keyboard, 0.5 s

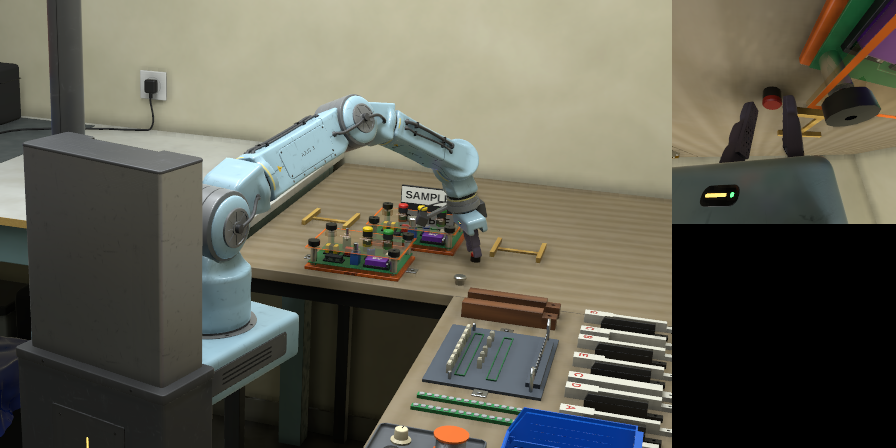R 318 746 2281, 25 97 6, -22 0 98, 31. Base. Camera 775, 1 30 96, 100 -4 0

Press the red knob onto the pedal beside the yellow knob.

> d3 f10 s1
